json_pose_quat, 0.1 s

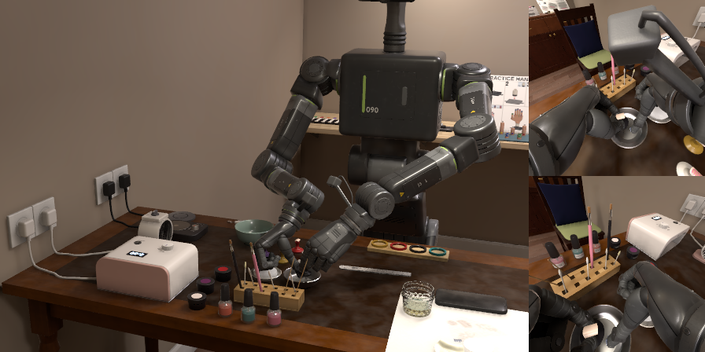R 609 -157 22, 41 26 -87, 53 -85 0, 46, tips -3 -22 116, 19 35 73, 6 44 74, -10 40 66, -21 39 59. L 585 -85 55, -17 -48 -86, -94 34 0, 0, tips 15 -37 125, 16 -56 126, 6 -46 63, -10 -43 56, -22 -42 50. Base. Camera 1889 291 662, -90 -33 -28, -35 94 0
{"right": {"position": [0.609, -0.157, 0.022], "rotation": [0.070, -0.930, -0.267, -0.241], "gripper": 0.046, "thumb": [-0.003, -0.022, 0.116], "index": [0.019, 0.035, 0.073], "middle": [0.006, 0.044, 0.074], "ring": [-0.010, 0.040, 0.066], "little": [-0.021, 0.039, 0.059]}, "left": {"position": [0.585, -0.085, 0.055], "rotation": [0.218, 0.554, -0.789, 0.152], "gripper": 0.000, "thumb": [0.015, -0.037, 0.125], "index": [0.016, -0.056, 0.126], "middle": [0.006, -0.046, 0.063], "ring": [-0.010, -0.043, 0.056], "little": [-0.022, -0.042, 0.050]}, "base": [0.000, 0.000, 0.000]}

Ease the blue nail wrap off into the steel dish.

{"right": {"position": [0.612, -0.159, 0.022], "gripper": 0.047, "index": [0.019, 0.034, 0.073]}, "left": {"position": [0.582, -0.085, 0.051], "thumb": [0.016, -0.050, 0.121], "index": [0.018, -0.042, 0.121], "middle": [0.006, -0.045, 0.063], "little": [-0.021, -0.042, 0.050]}}
